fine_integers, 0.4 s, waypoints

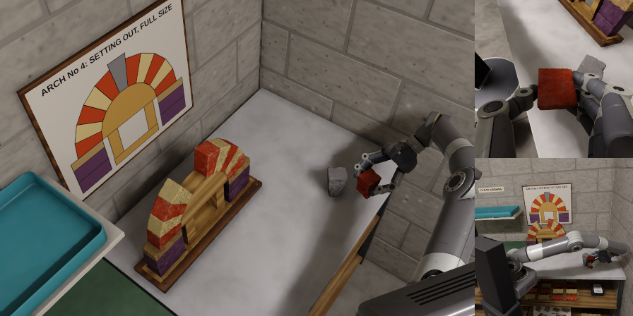R 575 -291 108, -2 79 -62, 99 8 7, 46, tips 0 -36 175, 30 34 178, 0 34 178, -30 34 178. Base. Camera -118 476 1376, 59 -25 -77, -40 -92 -1
57475,-29125,10768,-15905,-17804,-8509,4641,0,-3568,17545,3035,3395,17800,0,3403,17773,-3034,3406,17782,0,0,0

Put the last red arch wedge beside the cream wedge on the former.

56910,-17169,21034,-15537,-18892,-7993,3148,0,-1326,16872,3034,2144,17526,0,2152,17492,-3034,2148,17500,0,1,1
